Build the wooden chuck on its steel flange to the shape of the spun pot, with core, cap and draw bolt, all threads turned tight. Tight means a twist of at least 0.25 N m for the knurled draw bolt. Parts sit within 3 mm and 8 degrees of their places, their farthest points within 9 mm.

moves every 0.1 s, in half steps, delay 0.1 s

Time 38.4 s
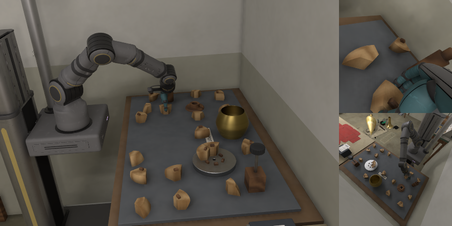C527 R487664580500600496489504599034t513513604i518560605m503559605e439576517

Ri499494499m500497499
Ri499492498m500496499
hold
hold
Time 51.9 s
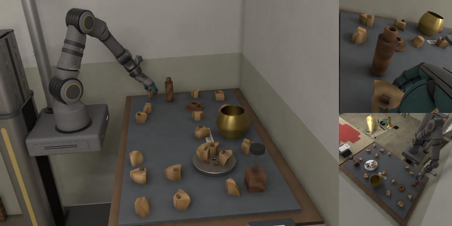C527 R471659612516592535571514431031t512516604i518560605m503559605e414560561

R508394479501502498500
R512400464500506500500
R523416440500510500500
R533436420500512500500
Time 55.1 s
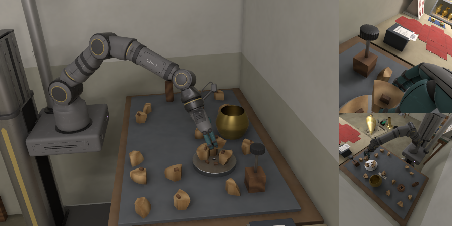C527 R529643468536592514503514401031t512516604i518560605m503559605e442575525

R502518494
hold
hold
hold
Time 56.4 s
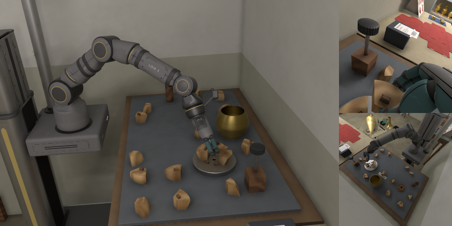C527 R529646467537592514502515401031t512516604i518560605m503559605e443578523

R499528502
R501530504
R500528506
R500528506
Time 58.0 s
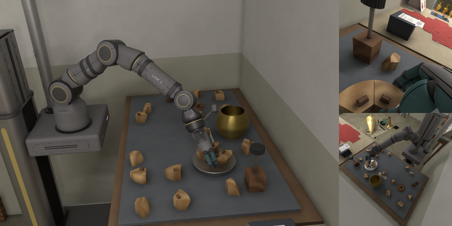C527 R529660469538591514502514401031t512516604i518560605m503559605e447582525

hold
Rt501506499i500496499m500499500
Rt499500500i500500501m500500501
Rt500499500i500501500m500501500
Rt500498500i500502500m500502500
R500498500t500498500i500502499m500503499
R500496500t500497500i500503500m500503500
R501490498t500494500i500507500m500509500
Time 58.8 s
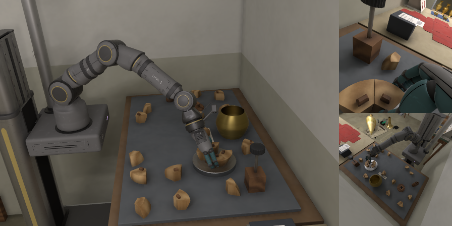C527 R529660469538591514502514401036t512513604i518562605m503561605e447582525

R500484500t500496500
R500466500i500505500
R497446503500498500500
R492422514499496502500
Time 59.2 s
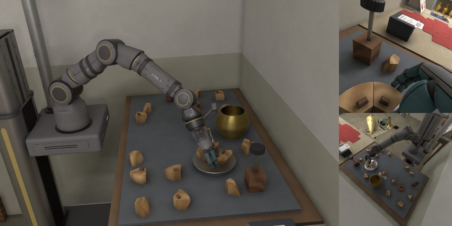C527 R529657469538591514502514401048t512509604i518569605m503569605e446581525

R482404526499492504500
R470394546498486506500
R460392559498482508500
R453396572495478509500
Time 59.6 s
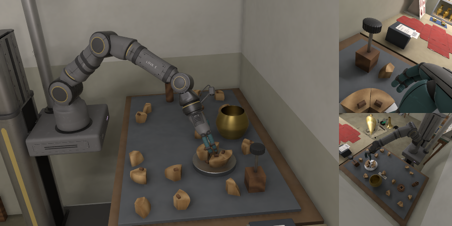C527 R527643472536592515506513401048t512509604i518570605m503570605e440573527

R448402581495474509500
R444408586495472511500
R441414589495472511500
R438422593495472511500
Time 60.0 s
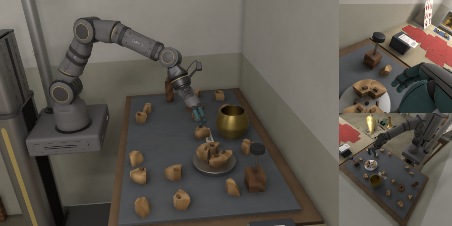C527 R518626485530594517519511402048t512509604i518570605m503570605e426562533

R435432598493470510500
R431448603493468510500
R429464609492466512500
R427480610490466512500
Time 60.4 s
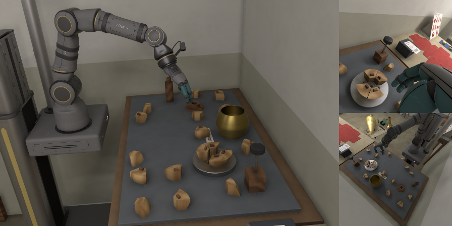C527 R507614502522596517535509407048t512509604i518570605m503570605e410555537

R426492612490466512500
R426498612491464510500
R428500613491464510500
R428500613489464509500
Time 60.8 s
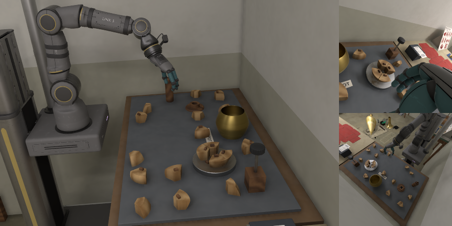C527 R496611518514598515550506414048t512509604i518570605m503570605e395553537

R426500612489466509500
R426500612488466507500
R426500612488466507500
R429502611488466507500
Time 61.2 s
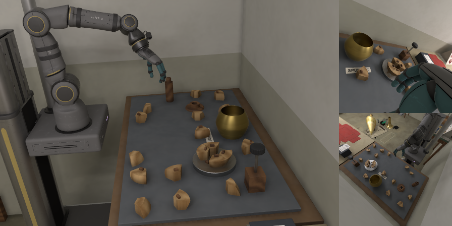C527 R483611537506599510567503426048t512509604i518570605m503570605e383554536

R433500604490468507500
R441500591490472506500
R451500576493478504500
R466500555495484503500
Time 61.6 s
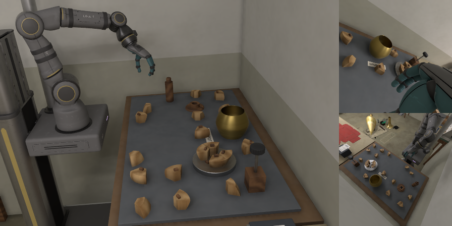C527 R470611557501600503581500441048t512509604i518570605m503570605e376556534

R478500535497488503500
hold
R496500505
R502500501500500500500
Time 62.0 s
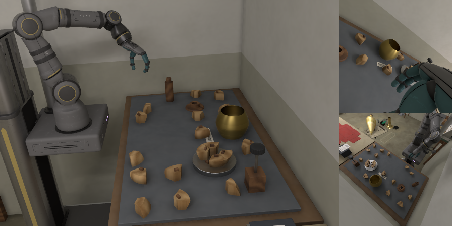C527 R465611565500600500586500448048t512509604i518570605m503570605e375556534

hold
R502500499
hold
R501500502500496500500
R500500506502492501500
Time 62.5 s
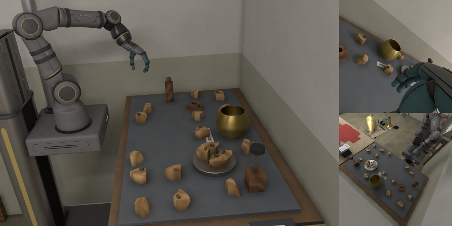C527 R465611565500600500586500448048t512509604i518570605m503570605e375556534

R498500514501486502500
R498500522501478502500
R497500532501470504500
R495500538503462505500
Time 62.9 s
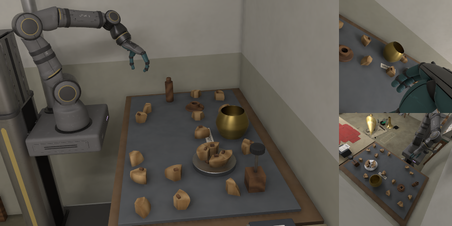C527 R464611567499600500589501454048t512509604i518570605m503570605e375557533

R494498544503458505500
R496498545503456505500
R495498546503454505500
R495500546502454507500
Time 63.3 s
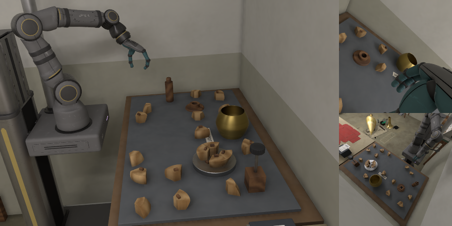C527 R463611573497600501596503473048t512509604i518570605m503570605e376557531

R493502546502454507500
R495504548500456506500
R495514548500456506500
R495524548500454506500
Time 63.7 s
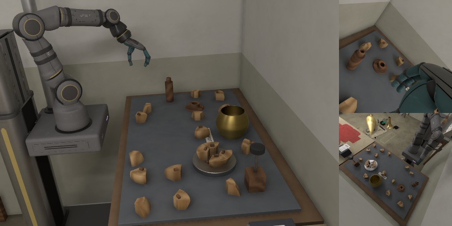C527 R462612582493600500600507503048t512509604i518570605m503570605e378556530

R495544546500454506500
R493560546500454506500
R493580546498456506500
R493594548498456506500
